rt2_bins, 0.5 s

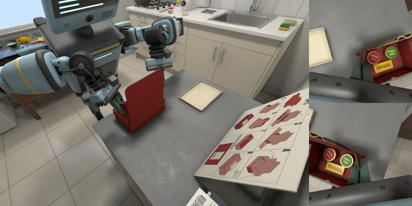R 561 -105 145, 36 22 -91, 50 -86 -1, 2. L 559 113 144, 36 -20 -91, -48 -88 1, 2. Base. Camera 928 -247 532, -55 46 -70, 68 73 -5

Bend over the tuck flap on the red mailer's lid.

0 128 128 128 127 129 129 162 128 128 129 127 127 129 162 128 128 128
